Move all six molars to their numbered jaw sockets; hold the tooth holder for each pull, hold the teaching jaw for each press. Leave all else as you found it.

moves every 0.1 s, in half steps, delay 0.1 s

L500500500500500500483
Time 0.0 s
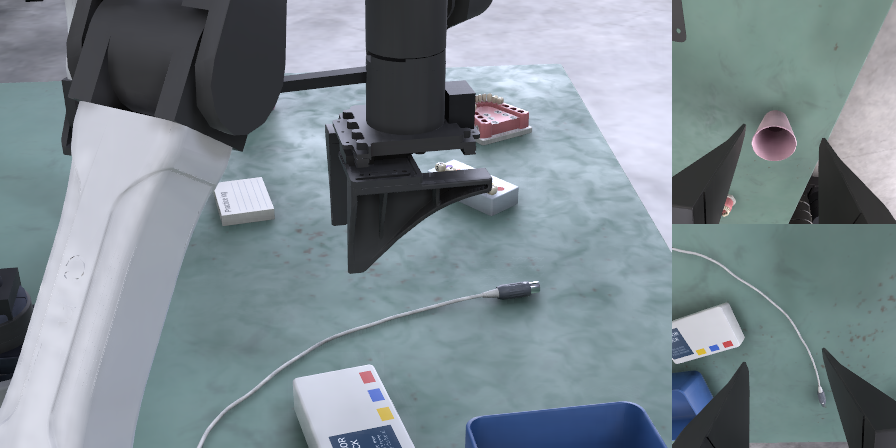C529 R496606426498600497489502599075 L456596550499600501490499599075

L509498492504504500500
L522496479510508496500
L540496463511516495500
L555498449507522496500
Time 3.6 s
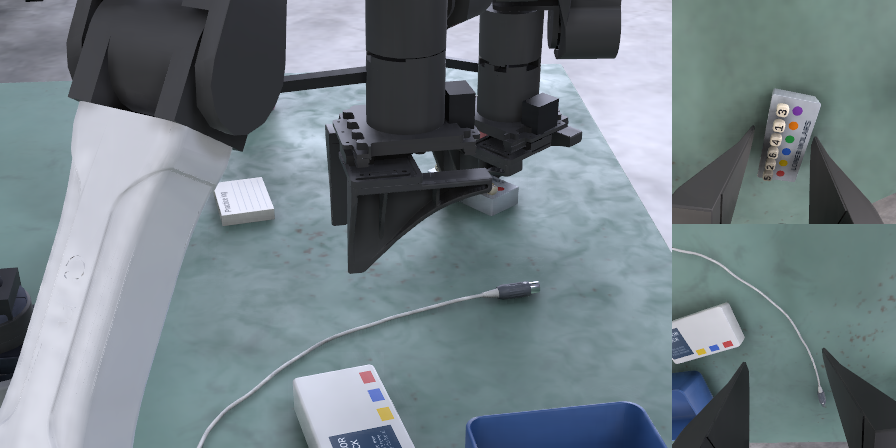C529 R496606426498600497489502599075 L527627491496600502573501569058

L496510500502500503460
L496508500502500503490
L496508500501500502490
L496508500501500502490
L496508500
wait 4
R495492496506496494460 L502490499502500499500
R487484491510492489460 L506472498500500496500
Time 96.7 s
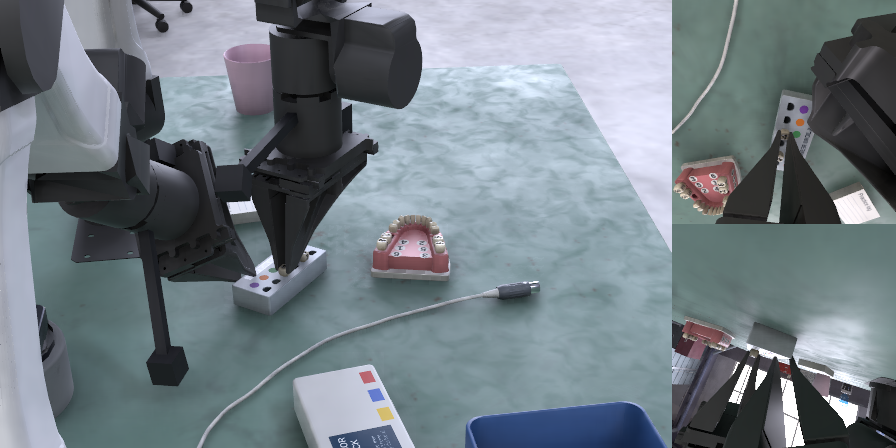C529 R474624446542560569411542518012 L483623448495600501413495548008

L504478491
L504476491
R478658353424496522500 L503474493
R481644372433496518500 L501472494
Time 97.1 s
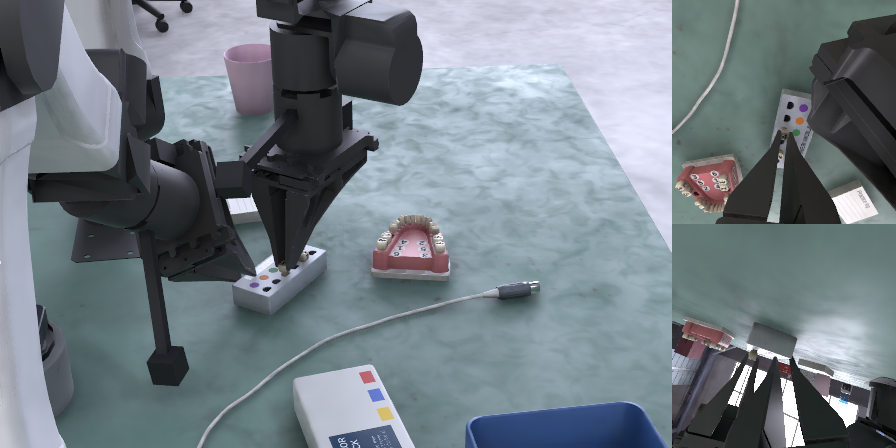C529 R474624446541560569411542518012 L483622448495600502413494548008

R484626392441496516500 L501474497497500499500
R486616403447496514500 L501474497500502500500
R487612409449496513500 L499474498
R489610410
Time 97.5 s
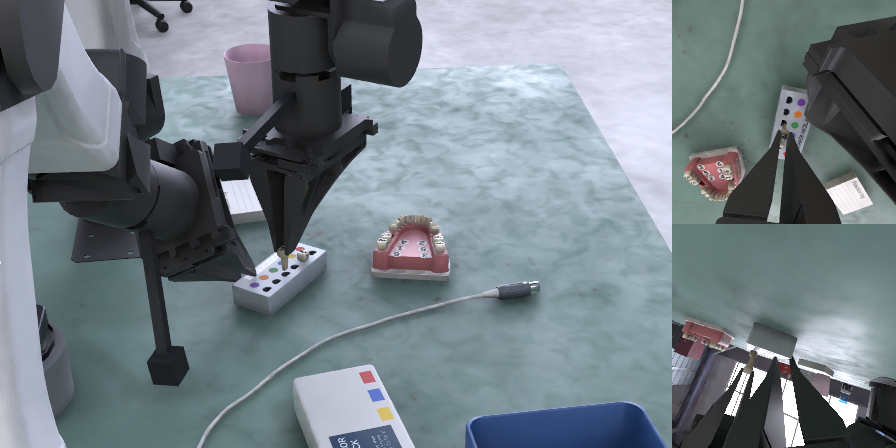C529 R474623447542559569411542518012 L483618448495600502413495548008

L501488497
hold
hold
R493578436465498508513 L489458516497498499500
R497546462478498507500 L476426534497496499500
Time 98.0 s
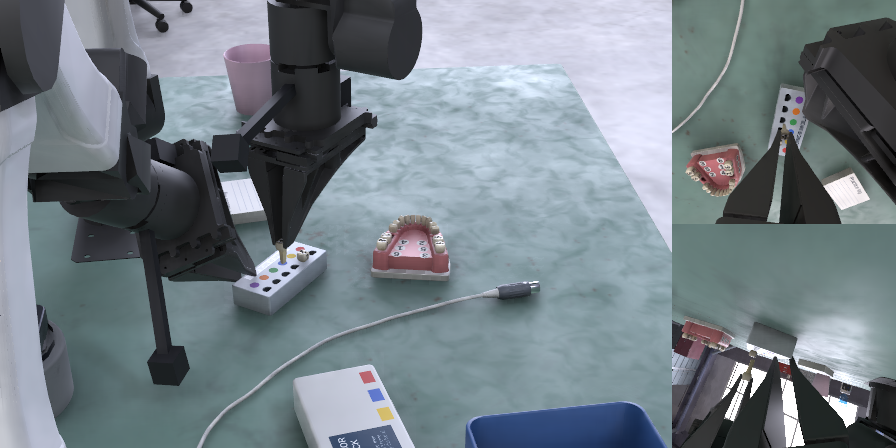C529 R474623447542559569411542518012 L483617448494600502413494548008

R500516481489500502500 L478414537494496494500
R498484497500500500500 L490430530493496493500
R482452495503500501500 L500450526492494491500
R472428482 L509464522492494491500
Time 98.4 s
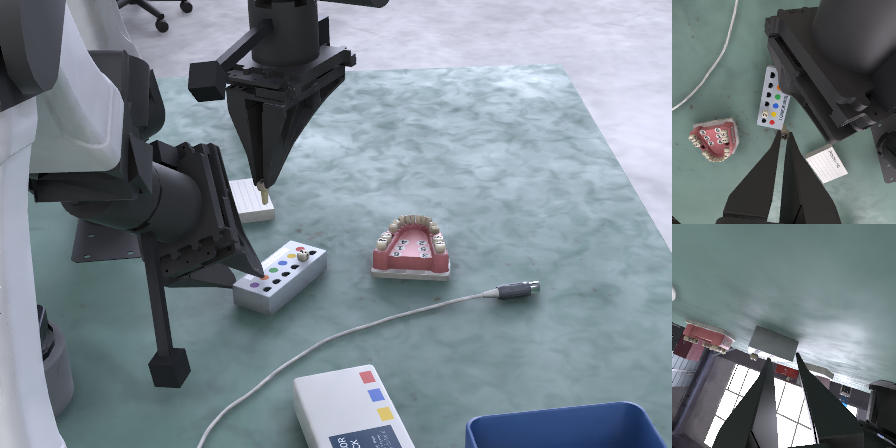C529 R474623446542559569411542518025 L479604455496600499411497546008

R479432452502500511500 L523474521492494491500
R505456429500498523503 L532482518495494492500
R531474440501498539500 L537488517498492494500
R555482475502500553500 L537492517501492497500
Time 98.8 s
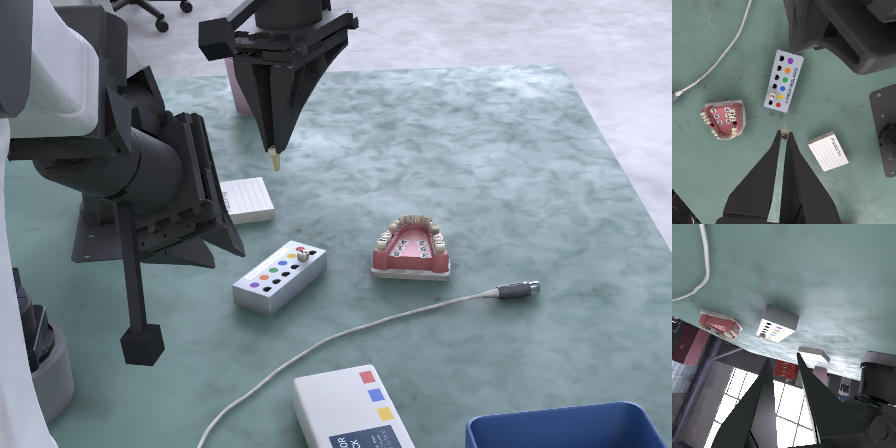C529 R471614440539562568409538518026 L482600458501600496410503543008

R571496505503502564500 L539498518503494501500
R584500525505502572500 L541502517502494503500
R595502542510502576500 L543508513504494507500
R604500548515504573500 L544516510505494508500
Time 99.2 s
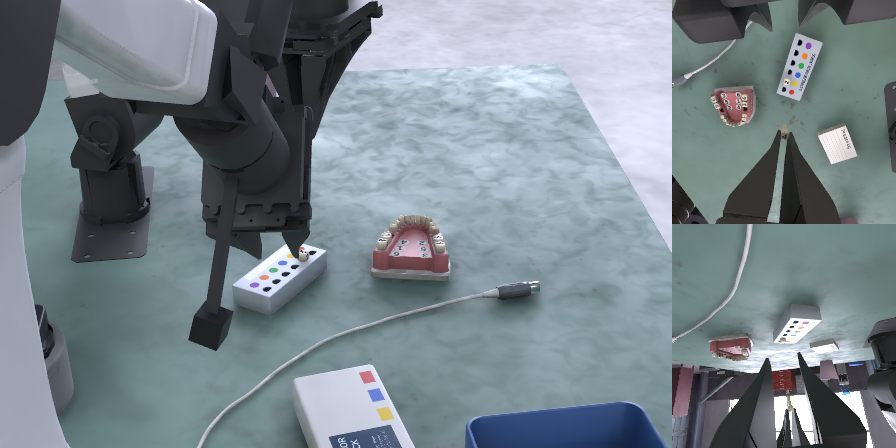C529 R484612437509571570402496517028 L489599462501600497407502538008

R605500554518506569500 L546532506504494507500
R610506566519506564500 L552550503
R610514582516504551500 L562566497500496500500
R604520590513504539500 L561576492500496500500
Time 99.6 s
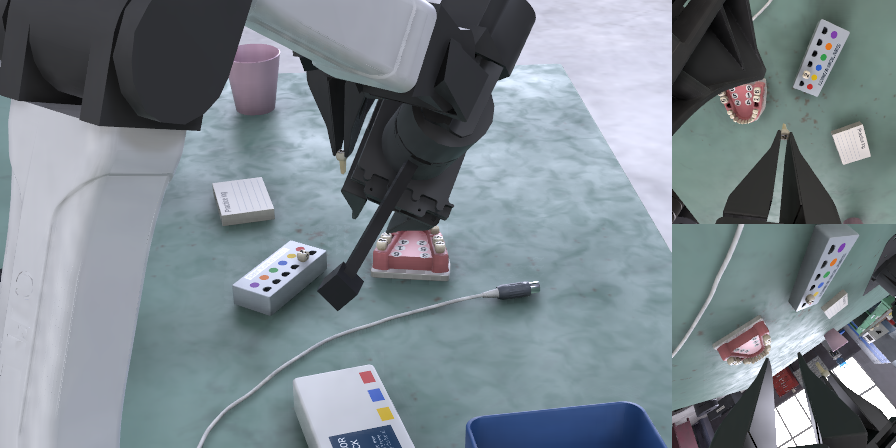C529 R504611449480559578414451515028 L498605463497600499406497534008

R570520562506504525500 L539560494
R528518522500502514500 L514532500501498502500
R504510500
hold
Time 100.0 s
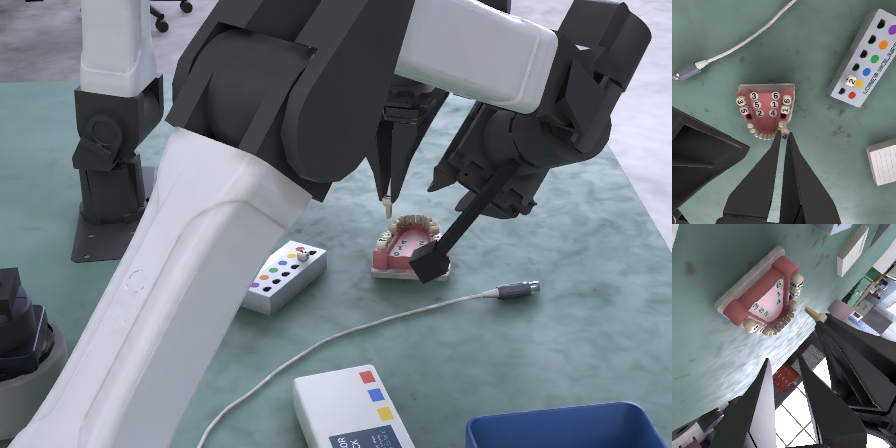C529 R518613462473550582424437513028 L506614462498600499405498533008

hold
R499524498500496504500 L497506499
R498540497500494504500 L496508498
R498548497 L497510499501496502500
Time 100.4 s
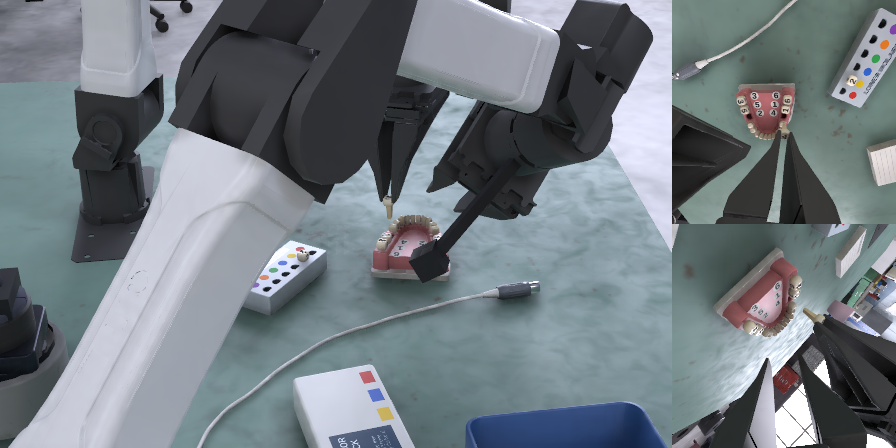C529 R518614462471550582424436512028 L506614461498600499405498533008

R500546496501496502500 L497514499
R500540496 L499514498499496503500
R497542492498498504497 L499514498
R488566477486502509496 L498514497
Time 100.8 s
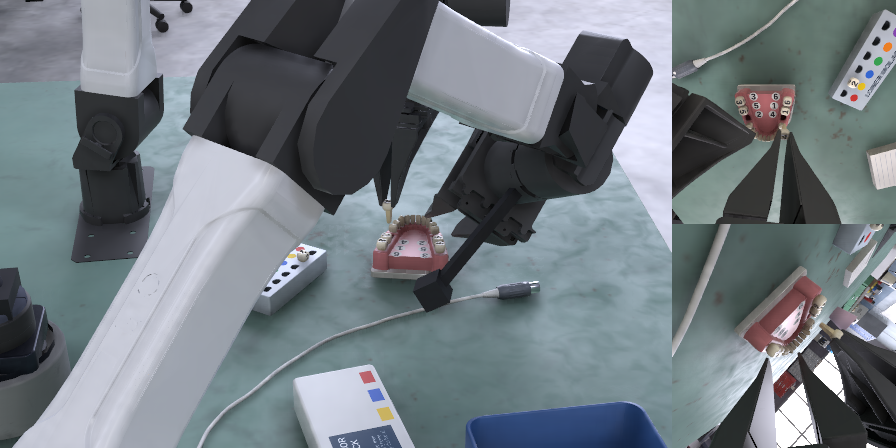C529 R518620462469549582424436510028 L506616461497600499405498531008

R478588464477502512500 L498514497501498502500
R480584465478504509497 L498514497
R485580465476504508500 L496512498
L497510499
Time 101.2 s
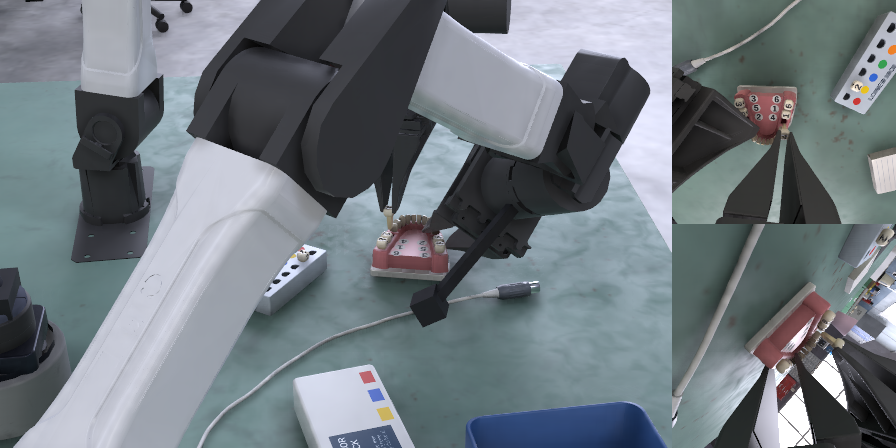C529 R516623462468549581425435509022 L506617461497600499404498530008

R485580465 L497510499
hold
hold
hold
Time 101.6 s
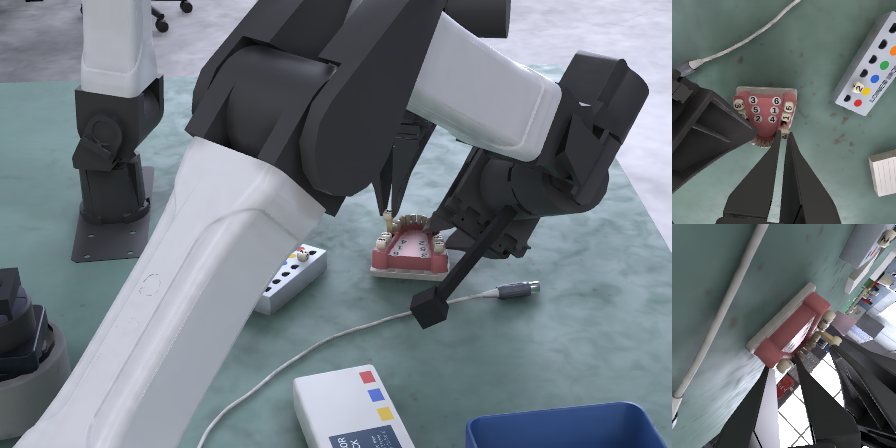C529 R516623462468549581425435509022 L506618461497600499404498530008

L497508499497504502500
L497510499496506500500
L497512499496506500500
L498514501
L498516501
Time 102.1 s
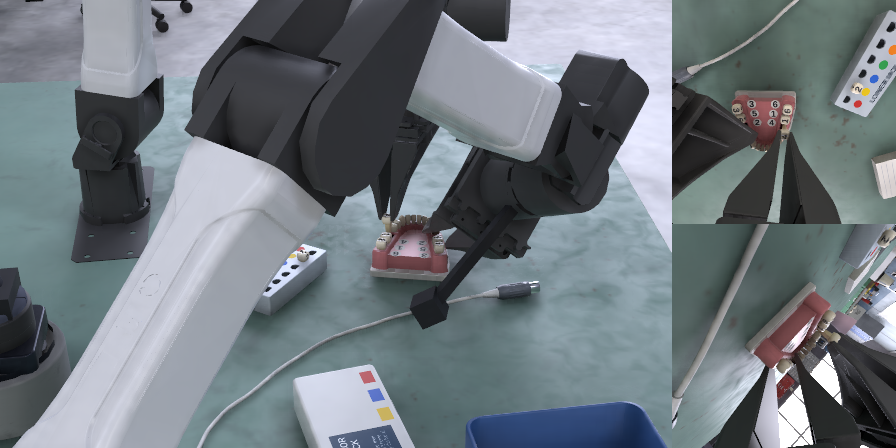C529 R516623462468549581425435509022 L506619461497600497405499532008

L497520502
hold
hold
L498502501
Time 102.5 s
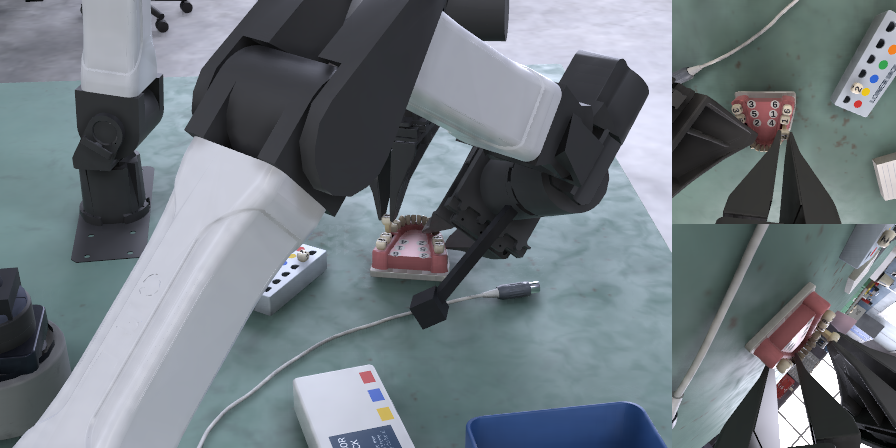C529 R516623462468549581425435509022 L506619461498600496405499533008

L499488503500500500500
L500488504
L508490502501498497500
L513494501
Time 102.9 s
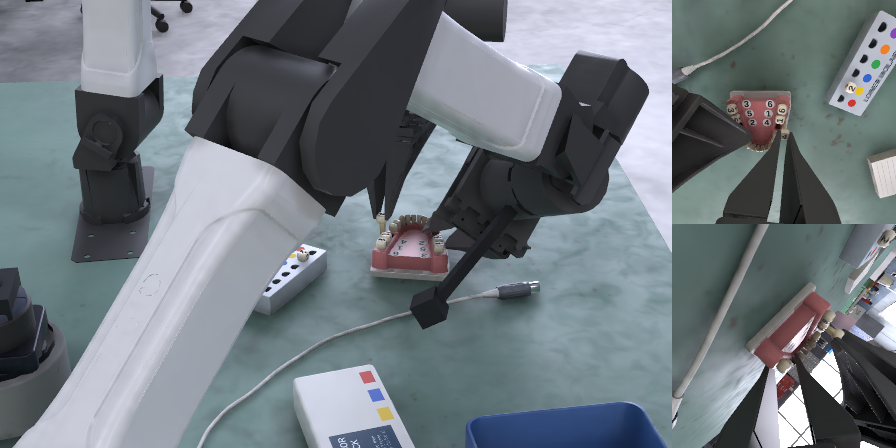C529 R516623462468549581425435509022 L505618461496600496405497533008

L513496501
L511498503
hold
L508500502502500499500
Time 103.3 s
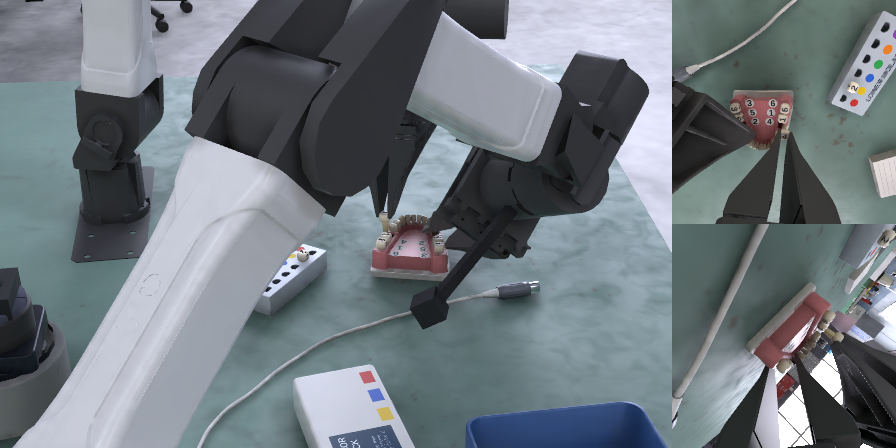C529 R516623462468549581425435509022 L506618461497600496405498532008

hold
hold
L506504501
L506508501502500499500
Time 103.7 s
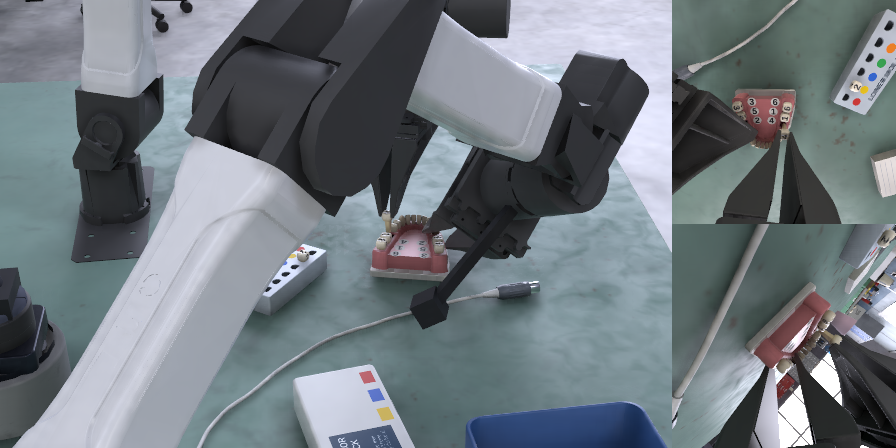C529 R516623462468549581425435509022 L506618461497600497405498532008

L504512502
L499514503
L495518503501500502500
L495520503
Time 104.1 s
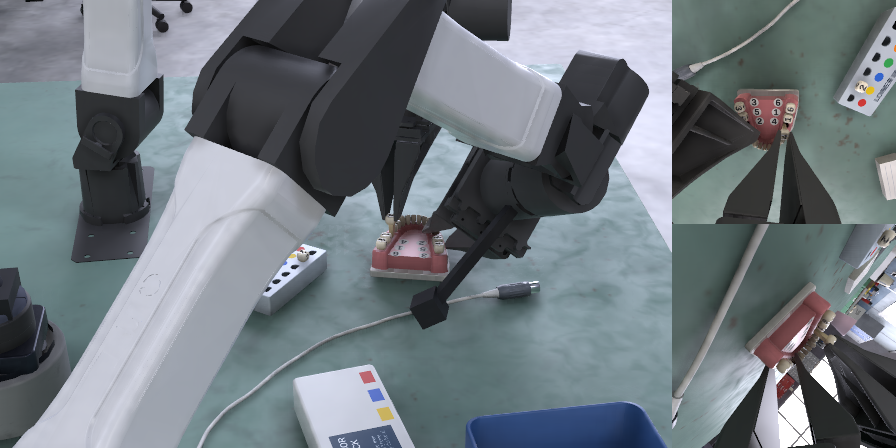C529 R516623462468549581425435509022 L506619461498600497405499532008

hold
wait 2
L497516502
L497522502
L494528506505500504500
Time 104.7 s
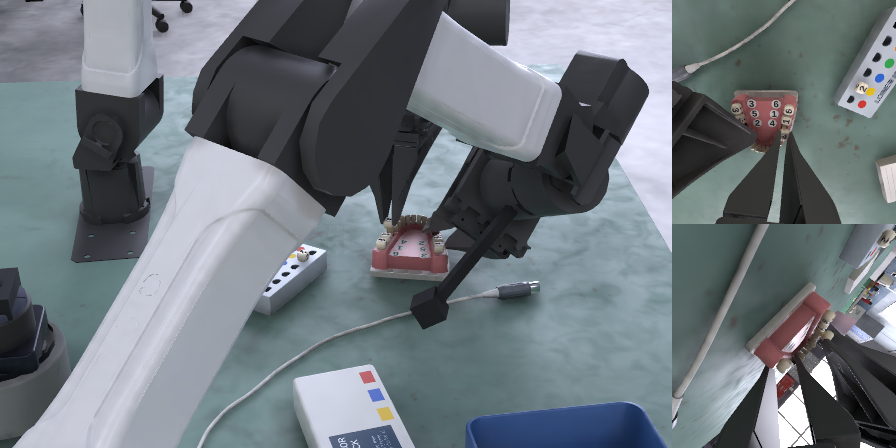C529 R516623462468549581425435509022 L506620461498600497405499532008

L491534508506500506500
L486546516511500510500
L481554522515500512500
L478556526516500514500
